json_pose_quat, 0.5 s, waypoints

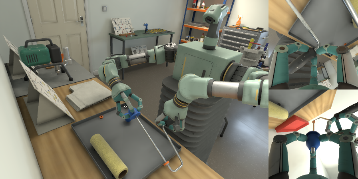R 510 0 218, 3 90 -44, -51 39 76, 36, tips 0 -26 132, 22 12 132, -23 13 132. L 402 88 170, -3 -31 -95, 96 -27 6, 23, tips 0 17 129, 21 -10 132, -16 -6 131. Base. Camera 874 413 654, -57 -65 -50, -78 63 6
{"right": {"position": [0.510, 0.000, 0.218], "rotation": [0.154, -0.218, 0.820, 0.506], "gripper": 0.036, "thumb": [0.000, -0.026, 0.132], "index": [0.022, 0.012, 0.132], "middle": [-0.023, 0.013, 0.132]}, "left": {"position": [0.402, 0.088, 0.170], "rotation": [0.119, 0.791, 0.590, -0.107], "gripper": 0.023, "thumb": [0.000, 0.017, 0.129], "index": [0.021, -0.010, 0.132], "middle": [-0.016, -0.006, 0.131]}, "base": [0.000, 0.000, 0.000]}

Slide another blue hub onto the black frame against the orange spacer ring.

{"right": {"position": [0.510, -0.004, 0.220], "gripper": 0.044, "thumb": [0.000, -0.030, 0.132], "index": [0.026, 0.014, 0.132], "middle": [-0.027, 0.015, 0.132]}, "left": {"position": [0.402, 0.089, 0.171], "rotation": [0.118, 0.792, 0.590, -0.106], "gripper": 0.008, "thumb": [0.000, 0.013, 0.127], "index": [-0.002, -0.001, 0.114], "middle": [0.004, -0.006, 0.118]}}
